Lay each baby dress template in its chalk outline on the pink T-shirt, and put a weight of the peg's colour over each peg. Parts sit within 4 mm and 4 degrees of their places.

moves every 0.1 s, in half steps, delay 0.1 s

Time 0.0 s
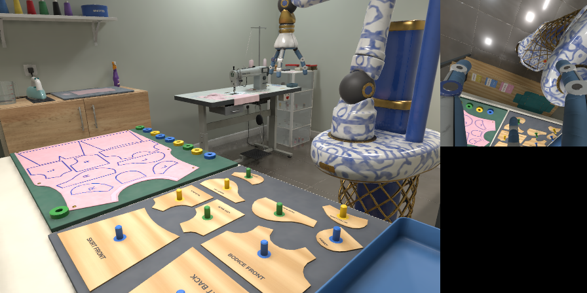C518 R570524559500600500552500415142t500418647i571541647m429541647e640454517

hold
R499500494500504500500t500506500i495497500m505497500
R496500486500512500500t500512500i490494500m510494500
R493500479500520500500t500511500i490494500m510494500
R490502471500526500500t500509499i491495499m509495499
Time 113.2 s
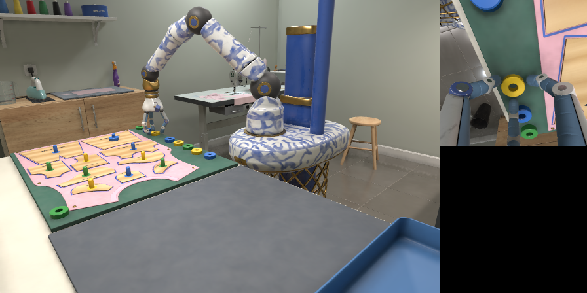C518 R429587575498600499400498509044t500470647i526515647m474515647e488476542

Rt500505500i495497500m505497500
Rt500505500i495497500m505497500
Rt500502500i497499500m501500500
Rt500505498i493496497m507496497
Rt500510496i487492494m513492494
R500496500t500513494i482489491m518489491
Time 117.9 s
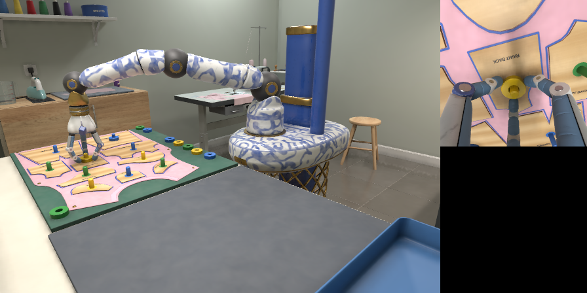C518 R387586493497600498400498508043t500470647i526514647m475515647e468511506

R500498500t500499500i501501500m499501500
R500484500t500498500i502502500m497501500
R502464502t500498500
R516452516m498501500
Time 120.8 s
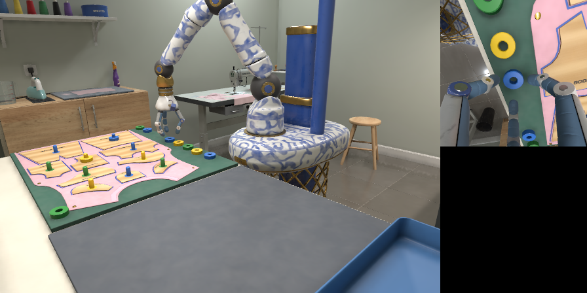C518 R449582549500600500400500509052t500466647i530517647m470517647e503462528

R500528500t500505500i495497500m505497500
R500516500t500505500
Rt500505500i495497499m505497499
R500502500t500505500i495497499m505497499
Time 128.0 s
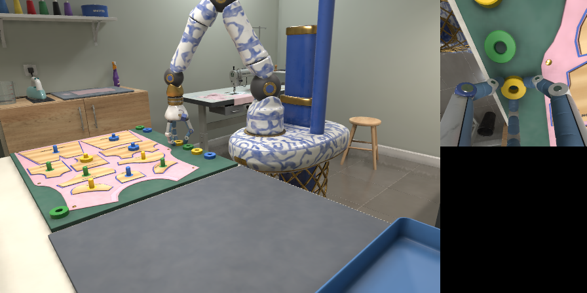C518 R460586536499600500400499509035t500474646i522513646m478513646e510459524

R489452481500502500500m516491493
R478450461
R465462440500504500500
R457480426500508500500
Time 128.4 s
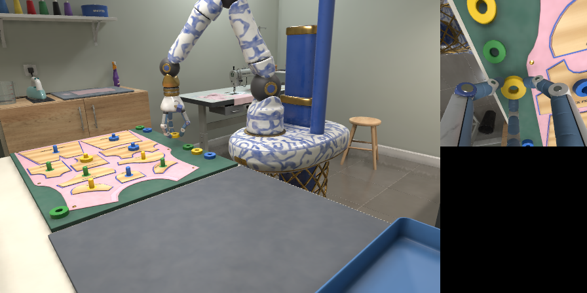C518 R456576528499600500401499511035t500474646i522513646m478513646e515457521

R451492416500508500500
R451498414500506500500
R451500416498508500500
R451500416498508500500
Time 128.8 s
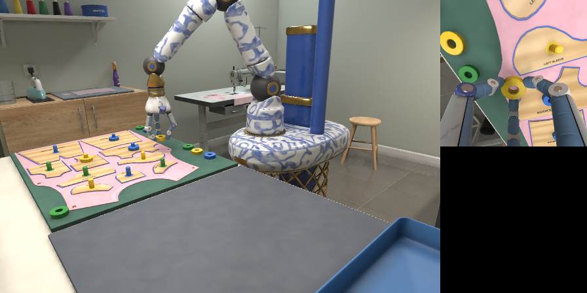C518 R445575510500600500401500517035t500474646i522513646m478513646e508461513

R456500424498506502500
R464500435500504502500
R473502451500504502500
R479504467
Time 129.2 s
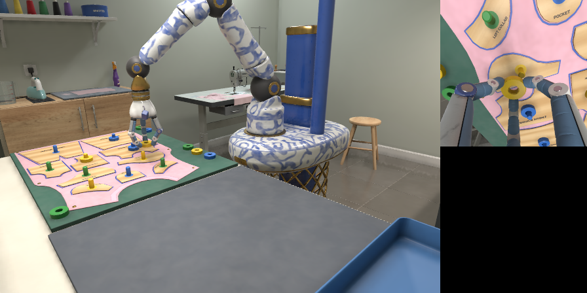C518 R437576495500600501402500521035t500474646i522513646m478513646e503465506

R490502485498502500500
R497500496
hold
hold
R502504502
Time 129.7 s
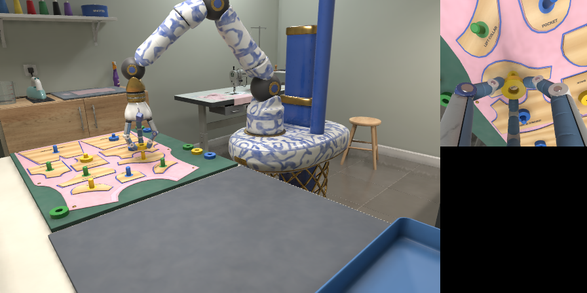C518 R436576493500600500402500522035t500474646i522513646m478513646e502467505

R503510504
R502514502
R500514500i484489492
R500516500
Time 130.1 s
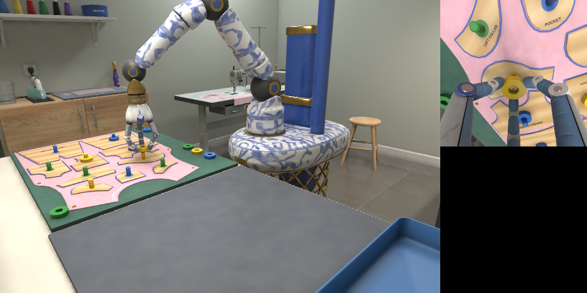C518 R436579493500600500402500522035t500474646i522513646m478513646e501467505

R500520500
R500522500
R502522500t500510497i487493495m512493495
R502518500t500503499i496497499m504498499
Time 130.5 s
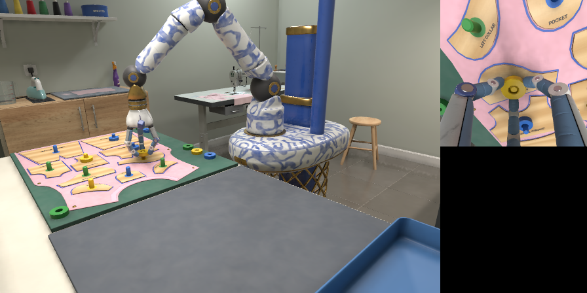C518 R436583493500600500402500522035t500474646i523512646m478513646e498469504

R500514500t500499500i501500500m499500500
R500508500t500499500i501501500m499501500
Rt500498500i501501500m499501500
Rt500498500i502501500m498501500
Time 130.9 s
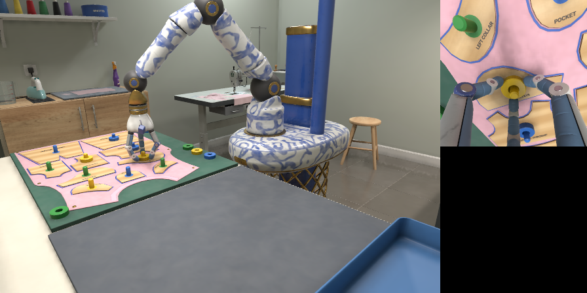C518 R436586493500600500402500522039t500472647i525514647m477514647e497470504

Rt500495500i505503500m495503500
hold
R500498500t500499500i500501500m499500500
R500484502t500497500i502502500m497501500
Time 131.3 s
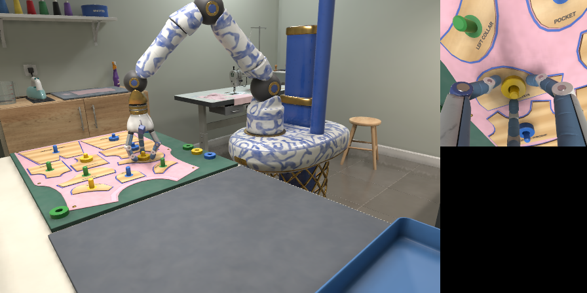C518 R436586493500600500402500522048t500468647i528516647m472516647e497470504

R502468502
R519458507
R540454512500502500500
R562464521500506500500
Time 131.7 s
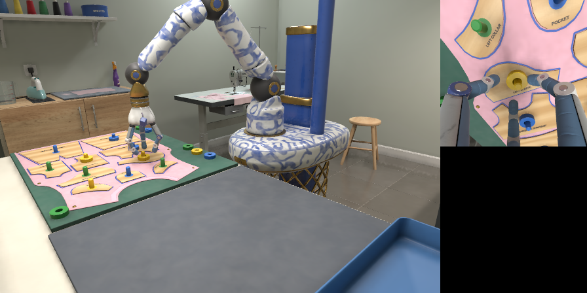C518 R440578495500600500403500522052t500465647i530517647m470517647e504465506

R579480529500508500500
R588492532500508498500
R592498533500506498500
R592500533500508498500
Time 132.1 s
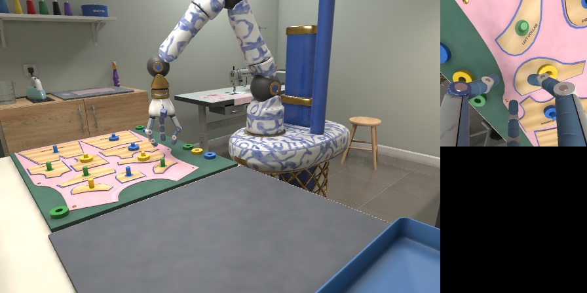C518 R459575501499600500404499528053t500465647i530517647m470517647e518457513

R592500533500508498500
R583504530502506498500
R570508524502506498500
R551514517
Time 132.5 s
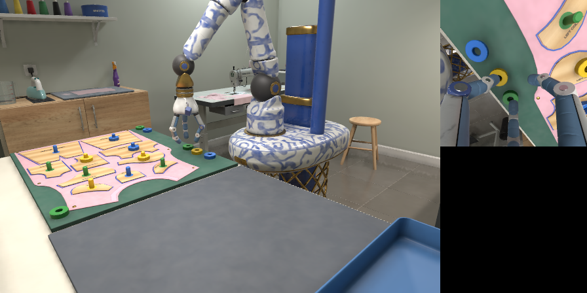C518 R477576507499600500405499533053t500465647i530517647m470517647e530452520

R532518511500502498500
R513512506
R504504501
R500500500
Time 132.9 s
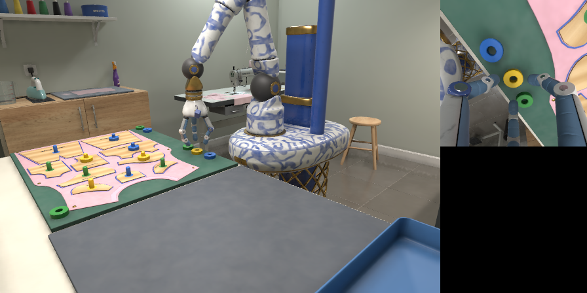C518 R481578509500600500406500534053t500465647i530517647m470517647e531452520

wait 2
R500500500
R500510500
R500536500502502500500
R498550500t500505500i495497500m504498500
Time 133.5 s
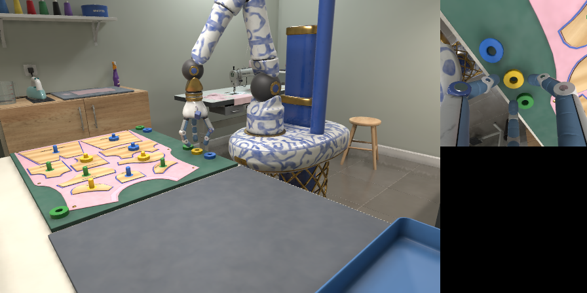C518 R481582509500600500406500534053t500465647i530517647m470517647e528453518

R498536502m505497500
R502516502t500505500i495497500
Rt500505500i495497500m505497500
Rt500505500i495497500m505497500
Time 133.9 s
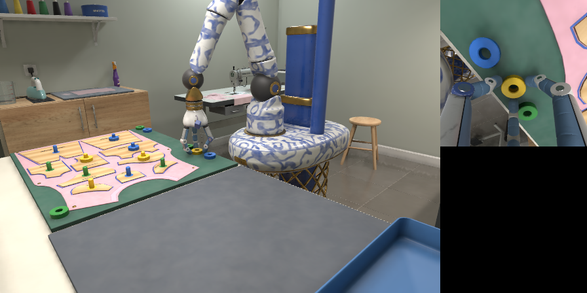C518 R481587509500600501406500534041t500471647i525514647m475514647e523455515

Rt500505500i495497500m505497500
Rt500503499i496497498m504498499
Rt500508497i489494495m510495496
Rt500513495i483490492m516491492
R500494500t500514494i482489491m517490491
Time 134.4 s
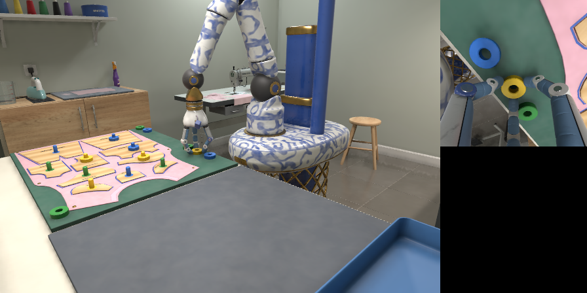C518 R481587509500600501406500534037t500473647i523513647m477513647e523455515

R498474500
R493458493m516491492
R478448477
R459454457
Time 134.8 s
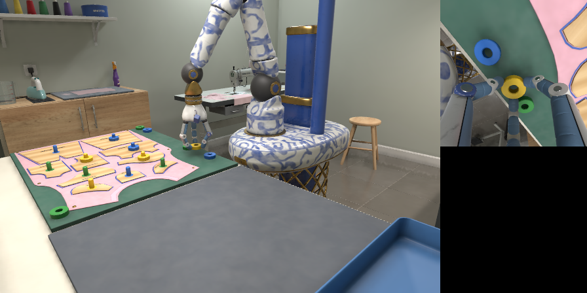C518 R479579507500600501406500534036t500473646i523513647m478513646e529453518

R441470440
R431486429
R428496426
R429500428
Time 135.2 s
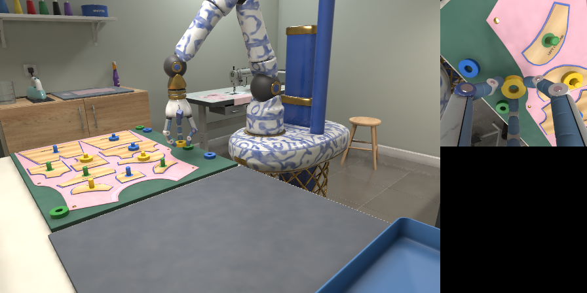C518 R465575492501600501406500534036t500473646i523513647m478513646e521456510

R428500426
R428500426
R426498426
R426498424
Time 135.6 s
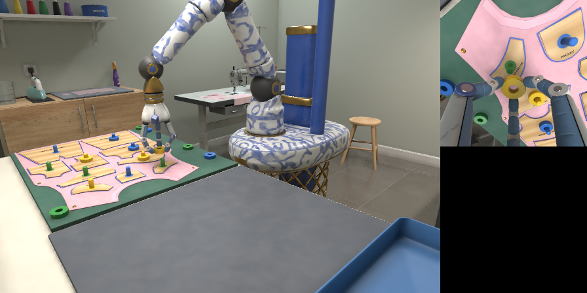C518 R449575476501600501406501534036t500473646i523513647m478513646e510464500

R428500424
R428500426
R429500428
R426500426
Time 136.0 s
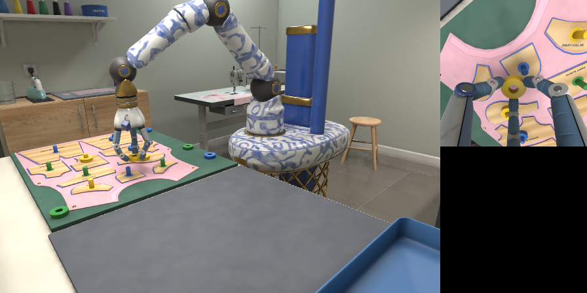C518 R433575460502600501406501534036t500473646i523513647m478513646e499475490

R426500424
R431500427
R438500434
R448502447
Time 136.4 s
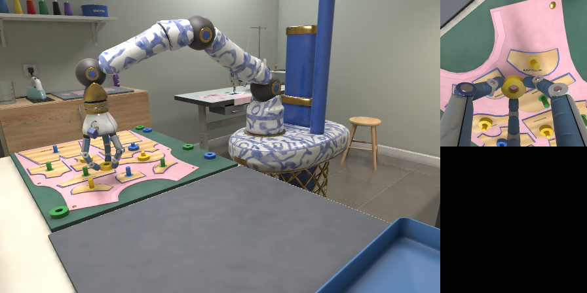C518 R419575444502600501406501534036t500473646i523513647m478513646e487494482

R462506461m515490493
R476504473
R488502488
R496500499500500502500
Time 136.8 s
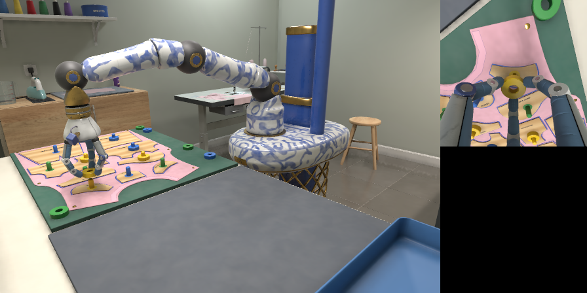C518 R413576439501600500406501534036t500473646i523513647m478512646e482506480

R498498502500500502500
R500498500
hold
R500500500
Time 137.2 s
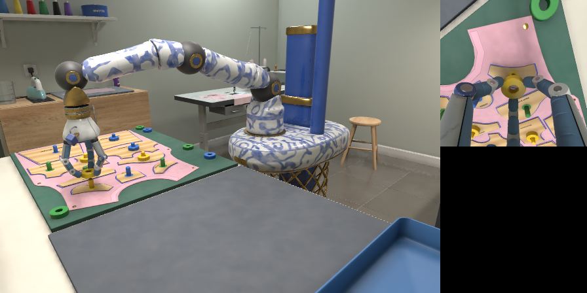C518 R413576439501600500406500534036t500473646i523513647m478512646e482506480

R500504502
R501510504
R500512502
R500514500
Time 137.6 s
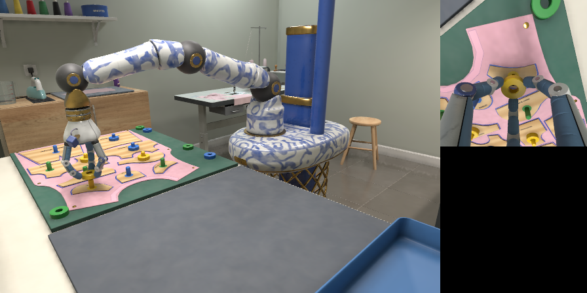C518 R413578439500600500406500534036t500473646i523513647m478512646e482506480

R500518500
R500522500
R500522500
R500522502t500508497i490493496m509494496
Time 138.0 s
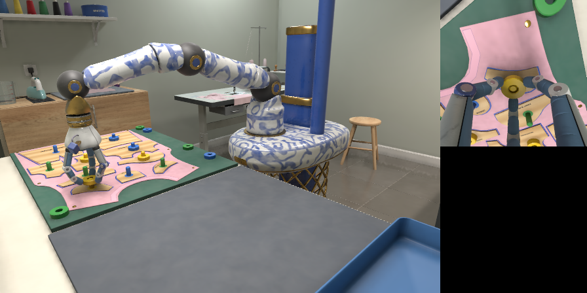C518 R413583439501600500406500534036t500473646i523513647m478512646e482507479

R500518502t500501500i498499500m502499500
R500512500t500499500i501500500m499500500
Rt500499500i501501500m499501500
Rt500498499i502501499m499501499
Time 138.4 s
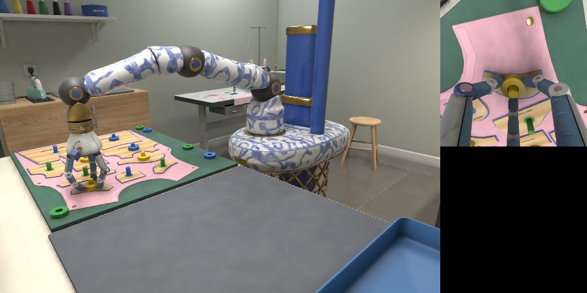C518 R413586439500600500406500534041t500471647i525514647m475514647e482508479

Rt500498500i502501500m498501500
Rt500495500i505503500m495503500
Rt500496500m496503500
R500494500
R500478500
